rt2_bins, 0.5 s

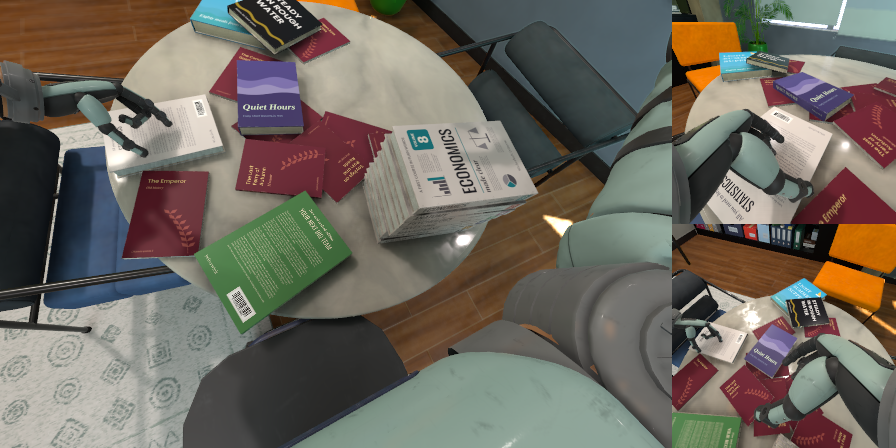R 518 -193 1040, -33 55 -77, 90 -8 -44, 41, tips 13 3 104, 13 75 105, 5 37 63. L 587 89 794, -47 -53 -70, -82 55 14, 40, tips 12 -3 105, 10 -75 105, 5 -37 62. Base. Head -24 49. Camera 243 -41 1135, 28 -25 -93, -37 -92 14

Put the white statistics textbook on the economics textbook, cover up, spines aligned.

0 128 128 128 128 128 128 124 128 128 128 128 128 128 128 128 128 151 191 139 134 124 173 127 128 128 128 131 128 128 128 128 128 128 128 128 128 128
